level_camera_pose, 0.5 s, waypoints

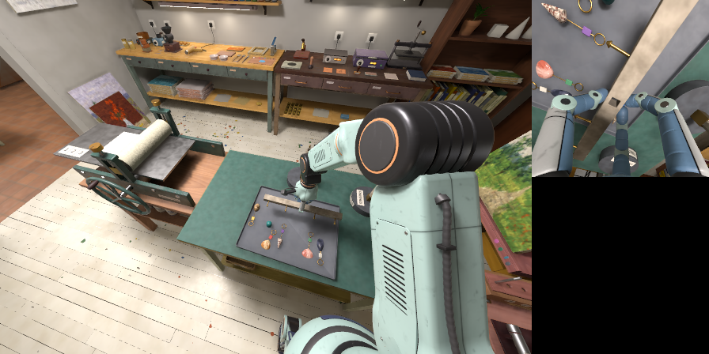R 157 665 397, 1 100 0, 31 0 95, 20, tips 0 -28 146, 11 8 142, -9 9 142. Base. Camera 768, 0 77 64, 100 0 0
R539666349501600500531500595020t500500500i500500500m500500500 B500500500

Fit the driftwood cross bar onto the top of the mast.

R539666348501600500531500595005t500523490i504488499m495486498 B499500500
